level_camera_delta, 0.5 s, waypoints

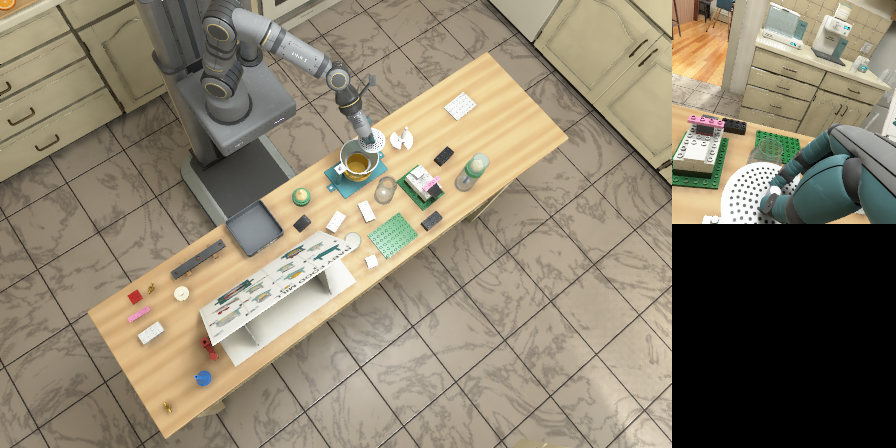R 190 1308 703, 40 92 8, 22 -1 -98, 1, tips 13 30 105, 14 50 106, 5 38 53. Base. Camera 1500, 6 95 32, 100 -7 0

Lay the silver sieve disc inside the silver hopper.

R473580480501510501499t501510497i501491496m500500500
